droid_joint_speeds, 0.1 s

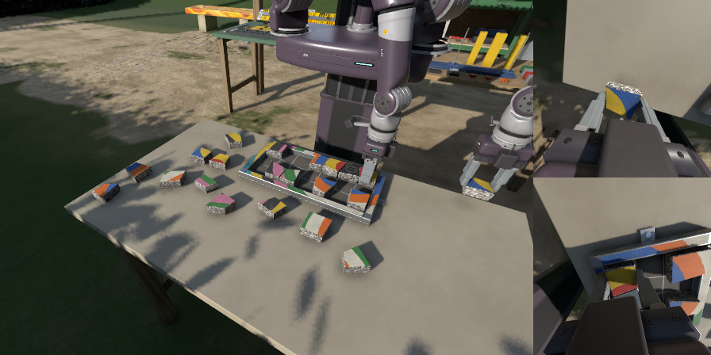R joints -64 54 36 74 -1 17 -24, 236 170 841, 0 0 -100, 100 -3 0, 48. L joints 63 52 17 122 1 -12 -56, 180 429 876, 0 0 -100, 15 -99 0, 57. Torso joints 830. Base. Camera 890 214 1322, -66 -39 -64, -51 86 -1

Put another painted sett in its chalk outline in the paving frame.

[0.01, 0.00, 0.00, 0.00, 0.00, 0.00, -0.01, 0.62, 0.00, 0.00, 0.00, 0.00, 0.01, 0.01, 0.00, 0.54, 0.000, 0.000, 0.000, 0.00]
